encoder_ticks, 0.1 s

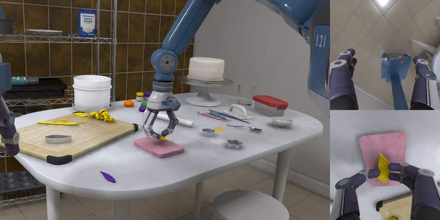R joints 132 36 105 -51 -29 -25, 481 -383 786, 0 1 -100, 74 68 1, 16, tips 0 -18 130, 12 14 131, -12 14 130. L joints 128 0 66 0 -60 90, 659 225 942, 0 0 -100, 0 -100 0, 126, tips 0 75 145, 12 -74 147, -12 -74 147. Torso joints 680. Camera 413 597 1131, 6 -97 -25, -100 -7 6
3547,2463,3243,1473,1715,1761,16,0,-18,130,12,14,131,-12,14,130,3500,2048,2804,2049,1363,3071,126,0,75,145,12,-74,147,-12,-74,147,680

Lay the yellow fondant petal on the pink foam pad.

3540,2460,3243,1472,1722,1764,15,0,-19,129,12,14,130,-12,14,130,3499,2048,2802,2049,1363,3071,126,0,75,145,12,-74,147,-12,-74,147,680
